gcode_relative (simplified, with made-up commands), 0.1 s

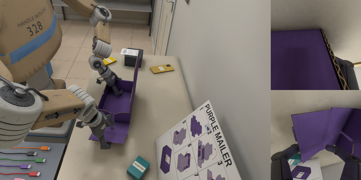R 382 -245 53, 36 19 -91, 5 97 23, 45, tips 0 -30 130, 0 32 132. L 405 89 2, 57 4 -82, 3 100 8, 6, tips 0 15 129, 0 -8 127. Base. Camera 450 -689 702, 2 75 -66, 100 2 6

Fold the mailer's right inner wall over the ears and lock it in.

T1 G91 G1 X0.2 Y-7.4 Z-0.7 A0.0 B0.0 C0.0 S43.1
T2 G91 G1 X0.0 Y0.0 Z0.0 A0.0 B0.0 C0.0 S0.1
